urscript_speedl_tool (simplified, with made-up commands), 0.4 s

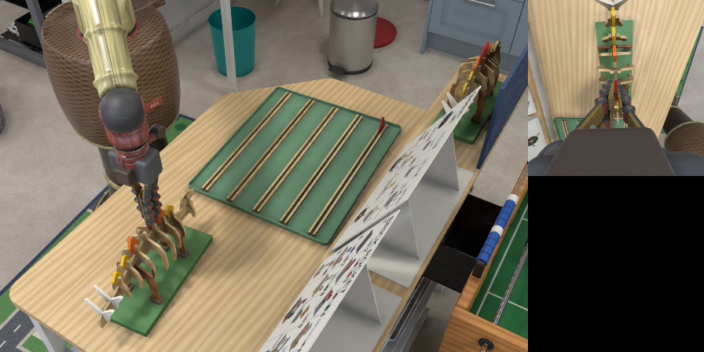R -279 958 859, 0 100 0, -90 0 43, 5. Base. Camera 1171, -2 71 71, 100 3 0

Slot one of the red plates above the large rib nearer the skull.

speedl(in_tool([0.000, 0.001, 0.009, 0.00, 0.00, 0.00]), a=5)
rq_move(217)
set_base([0.000, 0.000, 0.000])
